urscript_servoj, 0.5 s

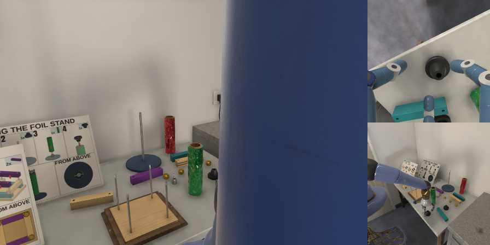R joints -101 -64 -129 94 -60 54 -35, 409 -355 68, -1 1 -100, 86 50 0, 73, tips 0 -45 147, 38 23 147, -38 23 147. Torso joints 591. Base. Camera -76 202 538, 79 -54 -30, -57 -82 -1
servoj([-1.7556, -1.1125, -2.2586, 1.6452, -1.0418, 0.9356, -0.6170])
rq_move(123)
set_thumb([0.000, -0.045, 0.147])
set_index([0.038, 0.023, 0.147])
set_middle([-0.038, 0.023, 0.147])
set_torso([0.591])
set_base([0.000, 0.000, 0.0000])

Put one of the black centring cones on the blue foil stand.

servoj([-1.7919, -1.1889, -2.3186, 1.6272, -1.1169, 0.8640, -0.5709])
set_thumb([0.000, -0.046, 0.147])
set_index([0.039, 0.023, 0.147])
set_middle([-0.039, 0.023, 0.147])
